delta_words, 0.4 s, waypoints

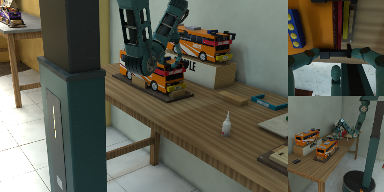R 90 319 1233, -12 99 0, 12 1 -99, 49, tips 0 -44 152, 36 21 152, -11 6 145. Base. Camera 481, 1 36 93, 100 -3 0

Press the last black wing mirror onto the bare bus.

R down 2 away 2 tipaway 0 open 33t500491501i511506500m478513508 B500500500
